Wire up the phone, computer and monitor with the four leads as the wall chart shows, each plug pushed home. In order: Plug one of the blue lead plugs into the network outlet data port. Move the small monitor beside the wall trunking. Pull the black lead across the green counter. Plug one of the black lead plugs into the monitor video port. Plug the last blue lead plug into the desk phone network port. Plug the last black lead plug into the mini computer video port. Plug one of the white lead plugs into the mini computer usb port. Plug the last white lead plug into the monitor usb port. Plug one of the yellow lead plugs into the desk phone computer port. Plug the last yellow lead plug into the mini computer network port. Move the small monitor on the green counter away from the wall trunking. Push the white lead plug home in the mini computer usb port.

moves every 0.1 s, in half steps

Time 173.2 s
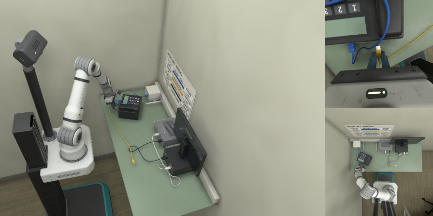C545 R442855601526597498491500400013e413723548

R515500495
R512500496
R511500498
R511500500
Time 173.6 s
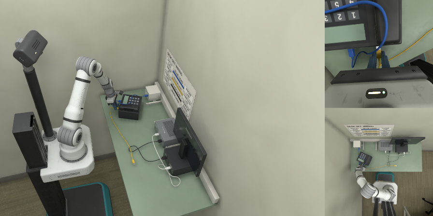C545 R445854600526597498491500400013e414723548

R511502500
hold
hold
hold
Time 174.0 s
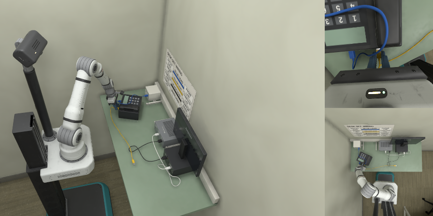C545 R446854600526597498491500400013e415723548

hold
R509504499
R515506499
R517506500
